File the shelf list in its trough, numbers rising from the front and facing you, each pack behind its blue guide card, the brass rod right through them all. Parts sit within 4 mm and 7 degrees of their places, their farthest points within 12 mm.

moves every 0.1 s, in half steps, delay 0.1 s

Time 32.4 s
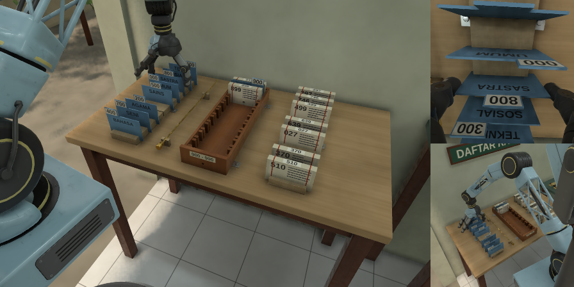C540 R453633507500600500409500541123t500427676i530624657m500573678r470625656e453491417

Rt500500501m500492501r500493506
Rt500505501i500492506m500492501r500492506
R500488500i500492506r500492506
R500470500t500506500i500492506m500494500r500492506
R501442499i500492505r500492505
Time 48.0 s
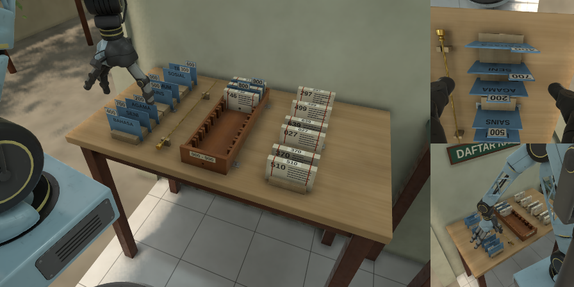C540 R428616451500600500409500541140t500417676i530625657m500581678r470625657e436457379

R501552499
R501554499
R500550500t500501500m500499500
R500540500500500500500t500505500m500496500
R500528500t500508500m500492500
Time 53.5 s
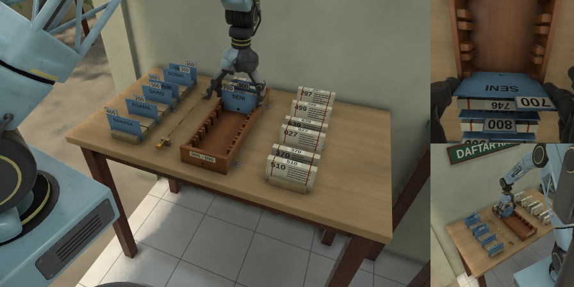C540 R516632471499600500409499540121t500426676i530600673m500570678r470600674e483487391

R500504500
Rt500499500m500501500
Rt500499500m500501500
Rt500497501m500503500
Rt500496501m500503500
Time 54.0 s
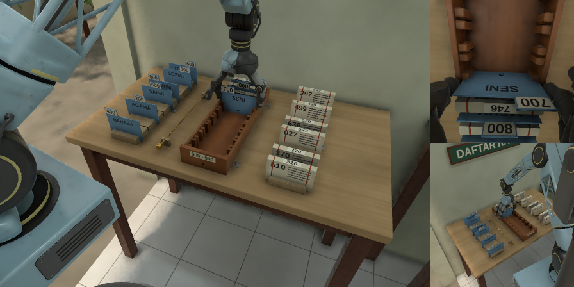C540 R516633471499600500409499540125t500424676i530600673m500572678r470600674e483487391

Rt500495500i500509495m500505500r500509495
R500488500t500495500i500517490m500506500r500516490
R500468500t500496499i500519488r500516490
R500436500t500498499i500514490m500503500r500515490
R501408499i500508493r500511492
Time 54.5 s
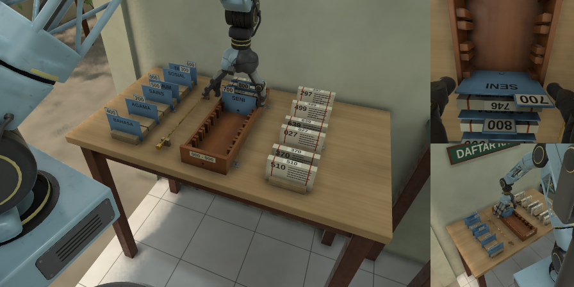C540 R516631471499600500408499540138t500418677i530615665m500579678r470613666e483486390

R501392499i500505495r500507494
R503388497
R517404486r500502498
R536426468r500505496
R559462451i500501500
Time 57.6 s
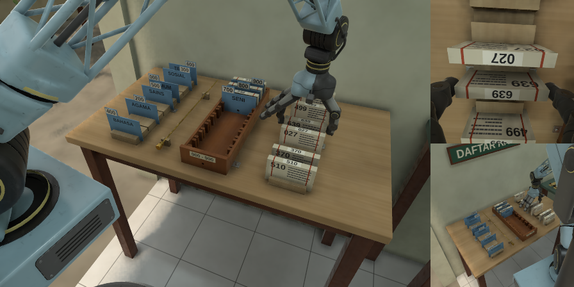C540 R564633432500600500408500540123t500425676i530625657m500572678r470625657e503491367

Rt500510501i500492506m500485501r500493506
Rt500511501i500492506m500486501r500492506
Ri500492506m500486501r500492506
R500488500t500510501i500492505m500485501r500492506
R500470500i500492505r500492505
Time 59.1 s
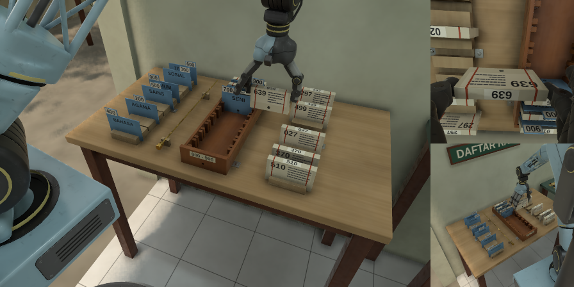C540 R537614451500600500409500540118t500427676i530598675m500569679r470596676e485477373

R407502561
R420512553
R442524539
R468530522
R489524509501500501500
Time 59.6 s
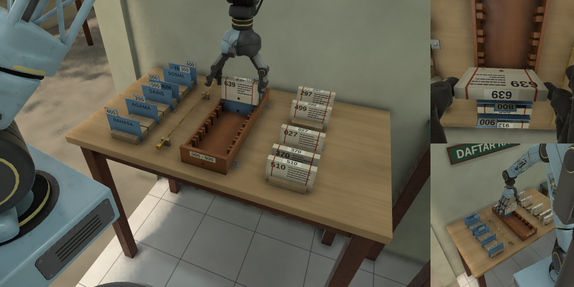C540 R515616465499600500409499541119t500427677i530598675m500569679r470595676e477476382

R499512501
hold
hold
hold
hold
R501504499
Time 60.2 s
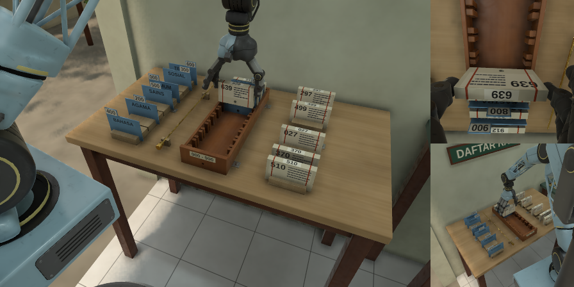C540 R514619466499600501409498541119t500427677i530598675m500569679r470595676e478478384

R501510499
R501512499
R500510500
R500510500
R500516500
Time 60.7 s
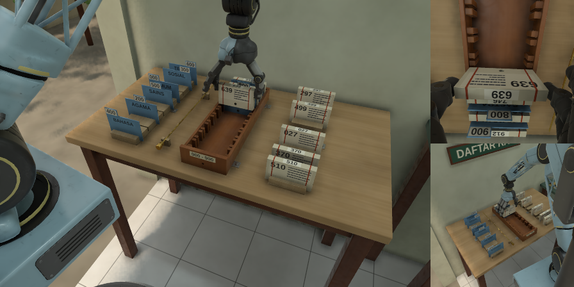C540 R514622466499600501409498540119t500427677i530598675m500569679r470595676e479479384

R500522500
R500528500
R500532500
R501532499
R501526499
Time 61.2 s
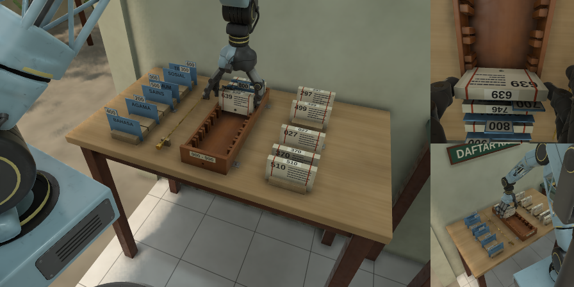C540 R514629466498600500409498541119t500427677i530598675m500569679r470595676e481482387

R500522500t500507501i500499500m500489501r500499500
R500514500t500502500m500496500r500499500
R500508500t500499500i500501500m500501500r500501500
Ri500501500r500501500
R500500500t500499500
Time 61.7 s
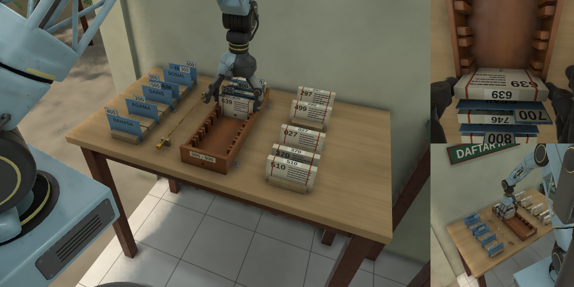C540 R514633466499600501409498541122t500425676i530598675m500570679r470596676e482484388

Rm500500501
Rt500497501m500502501
Rt500496501m500504500
R499496499t500497501m500502500
R499480499t500497500i500513492m500506499r500514492
R500456500t500497499i500519488m500506499r500517490
R501426501i500520487r500516490
R497408503i500514490m500503499r500516489
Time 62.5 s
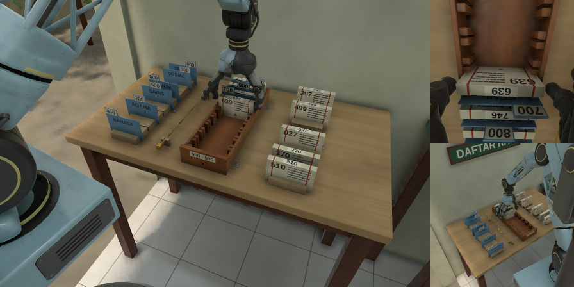C540 R514629466499600501409498540134t500420677i530608670m500577679r470606671e481482387

R486404517i500509493r500513490
R472416534t500499500i500505495r500510492
R454440559499500499500i500503497
R441464574i500504496r500505496
R430486583i500505496
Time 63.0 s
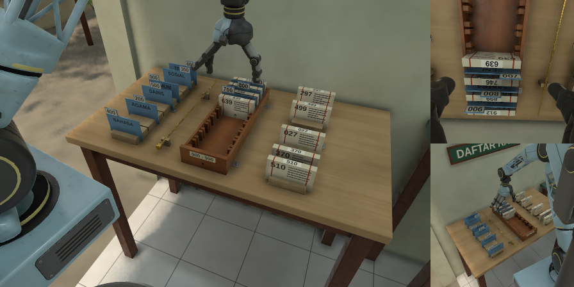C540 R509608472499600501409499541139t500418676i530620661m500580678r470622660e473474383

R430500586r500502498
R430506589
R429508590i500501499
R429508587500500500500
R430508586
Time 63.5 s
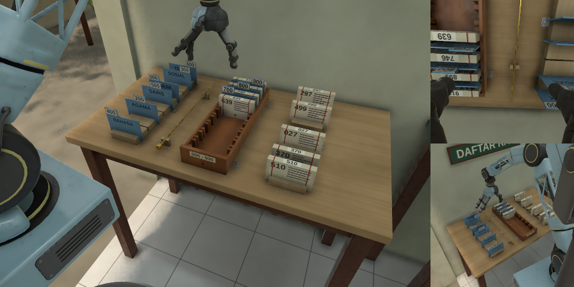C540 R492607494499600500409499541139t500418676i530625657m500580678r470625657e467480397

R430508586
R430510589
R429510587
R432514584501500499500
R440522573
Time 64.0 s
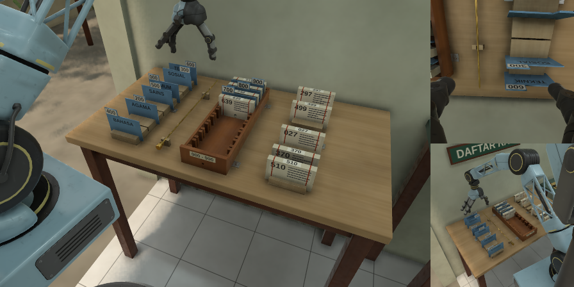C540 R474609516499600499409500541139t500418676i530625657m500580678r470625657e459491413

R453528557
R471530536
R485526519
R497516506
hold
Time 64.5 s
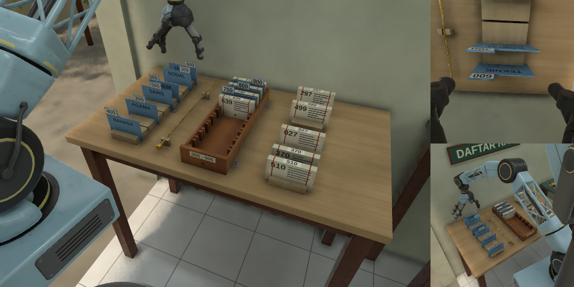C540 R463616529500600499409500541139t500418676i530625657m500580678r470625657e454501423

hold
hold
R500502500
R497514503
R496528504
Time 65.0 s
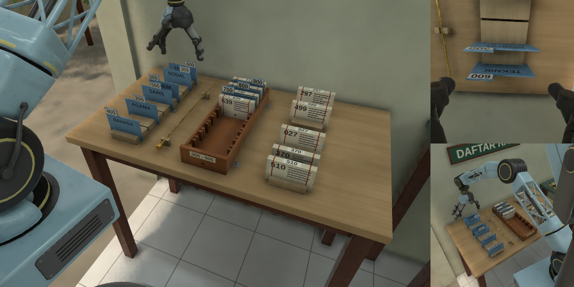C540 R463617529500600500409500541139t500418676i530625657m500580678r470625657e454501424

R496542501
R499548501
R500552500
R500550500t500502500m500498500
R501538499t500505500m500495500
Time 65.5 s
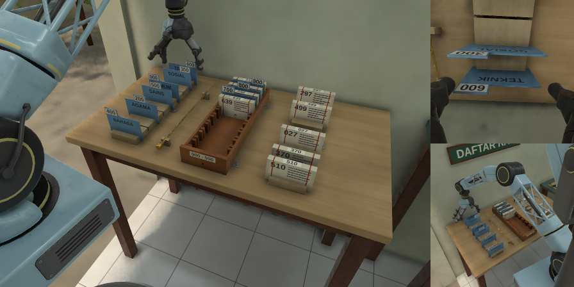C540 R463628530500600500409500541139t500418676i530625657m500580678r470625657e455506427

R501524499t500508500m500492500
R500514500t500510500m500495500
Rm500495500
Rt500498500m500498500
Rt500497500i500498502m500493501r500497503
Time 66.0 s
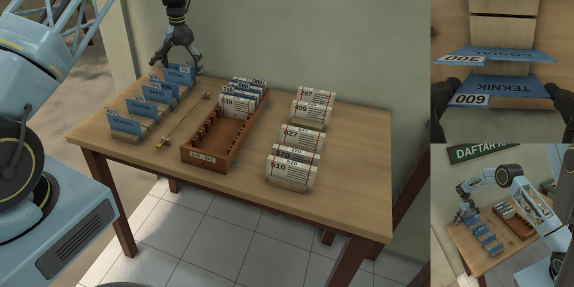C540 R463633530500600500409500541123t500427676i530625657m500573678r470625657e455509428

Rt500499501i500493506m500491502r500493506
Rt500503501m500491501r500493506
Rt500506501i500492506r500492506
R501488499i500492506r500492506
R501468499i500492506r500492506
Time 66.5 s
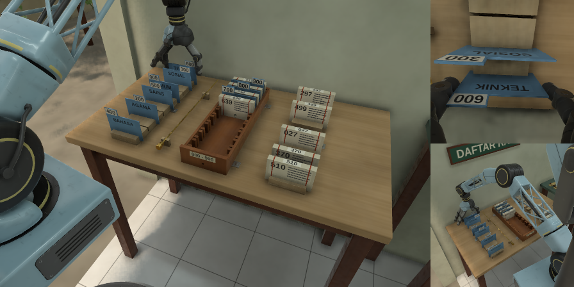C540 R463633530500600500409500541122t500425677i530616664m500570678r470616664e455509428

R500438500i500492505r500492505
R499410499i500493504m500492501r500494504
R504394493
R514392480i500494503r500495503
R529408461i500494503r500496502
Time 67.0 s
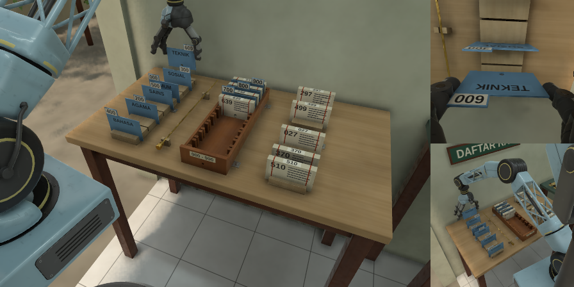C540 R463613529500600501409500541122t500426677i530606671m500570678r470607670e454500423

R545432440
R557458419499500501500r500497501
R565478407
R570492403r500497501
R571496402
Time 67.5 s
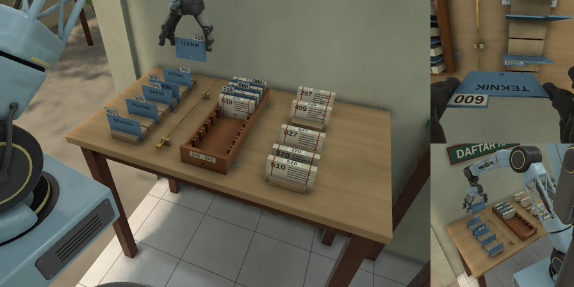C540 R476601511500600501409500541121t500426676i530600673m500570678r470601673e458485408

R570498403
R570498403
R570498403499500501500
R570496403
R570498403
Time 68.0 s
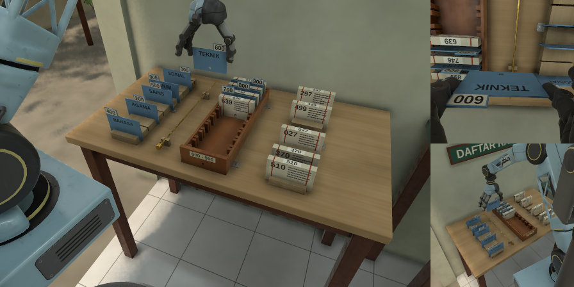C540 R494600486499600501409499540121t500425677i530600673m500570678r470600674e465474391

R568504402
R564520409
R558540420
R543560442
R526574464
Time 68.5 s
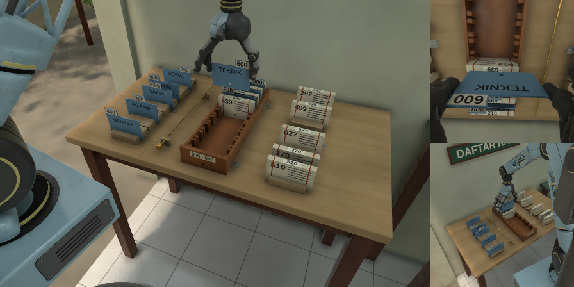C540 R510605464499600501409499541121t500425677i530600673m500570678r470600674e470469378

R511572483
R503556494
R499532499
R497512500
hold
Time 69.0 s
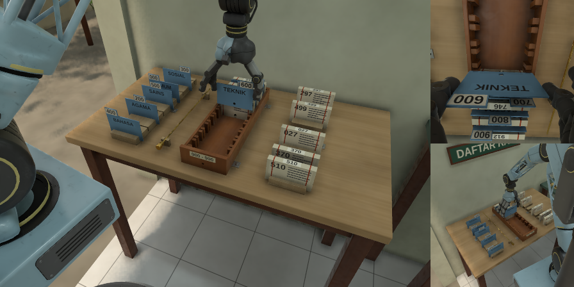C540 R512619460499600500409499541121t500425677i530600673m500570678r470599674e476474381

hold
R500500500
hold
R500504500
R500508503
R500512503
R500512503
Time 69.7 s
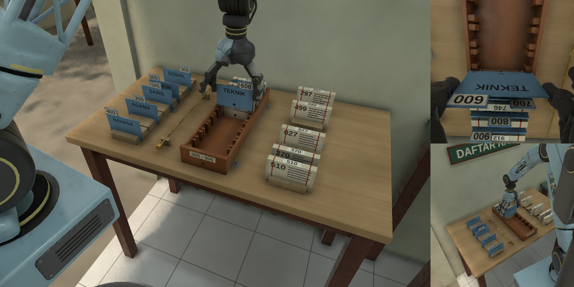C540 R512620461499600500409499541121t500425677i530600673m500570678r470599674e476475381

R500510500
R500512500
R500520500
R500528500
R500532497
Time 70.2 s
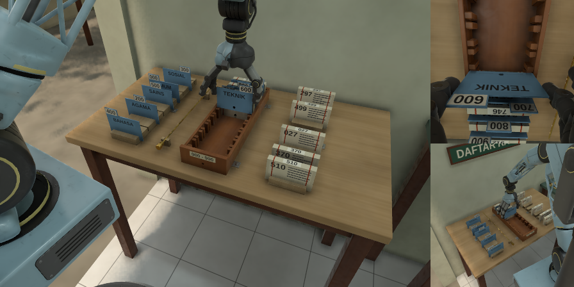C540 R512624461499600500409499541121t500425677i530600673m500570678r470600674e478477383

R501532499
R500528500
R500524500
R500518500t500502500m500496500
R500512500t500499500m500500501
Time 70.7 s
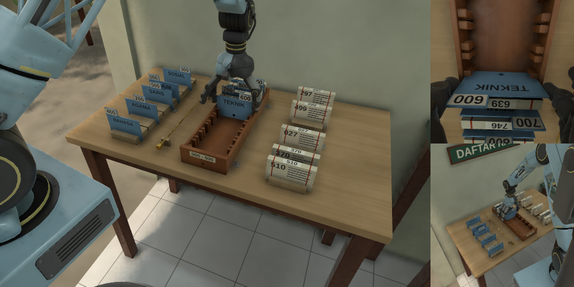C540 R512631461499600500409499541121t500425677i530600673m500570678r470600674e480480386

R500506500m500501500
hold
Rt500499501m500501500
Rt500499501m500501500
Rt500496501m500504500
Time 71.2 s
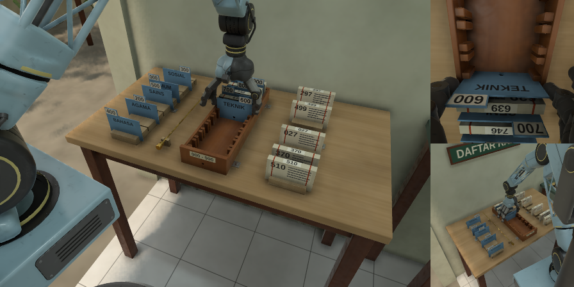C540 R512633461499600500409499541126t500423677i530600673m500572678r470600674e480481386

Rm500503500
R500494500t500498500
R500476500t500497499i500512493m500505500r500512493
R500450500t500496499i500518489m500506500r500515491
R500420500i500519488r500516490
R500402500t500498499i500513490r500512492
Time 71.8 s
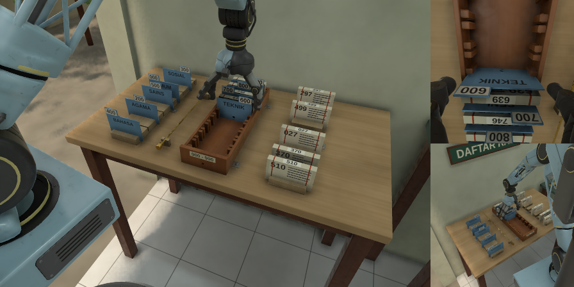C540 R512626461499600500409499540138t500418677i530614666m500580678r470611667e479479385

R501392499t500500499i500507494r500510493
R504398490i500504496r500507494
R511414472i500503498r500504496
R523440447
R534470425r500503497
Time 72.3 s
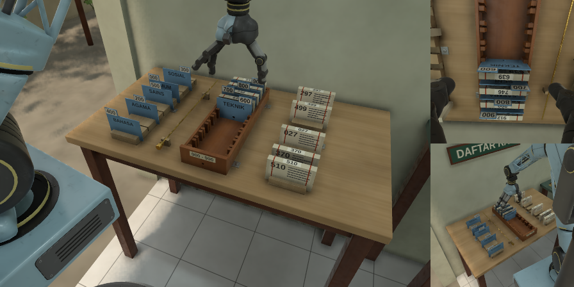C540 R513604458500600501409499541140t500418676i530624658m500581678r470621660e471468374

R541496409r500503497
R544514400r500503497
R544524398
R544526398r500503497
R544526400r500503497
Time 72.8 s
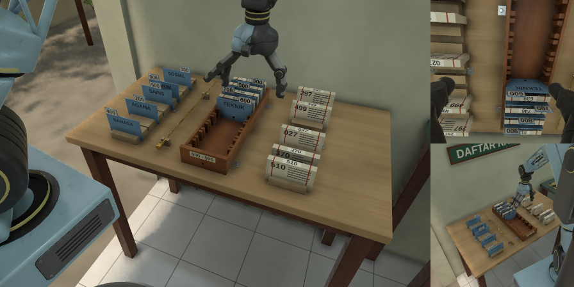C540 R524603434499600501409499541140t500418676i530625657m500581678r470617663e471462361

R544528400499500499500
R544528400r500505496
R544528398
R544528398
R544530400r500505496
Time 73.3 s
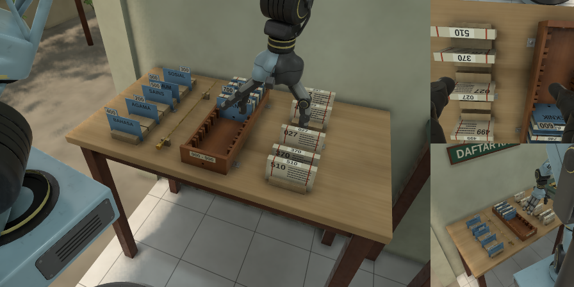C540 R534609411500600500409500540140t500418676i530625657m500581678r470618663e475462350

R540534408r500505496
R534538422
R526540442
R517536466r500502498
R505528483
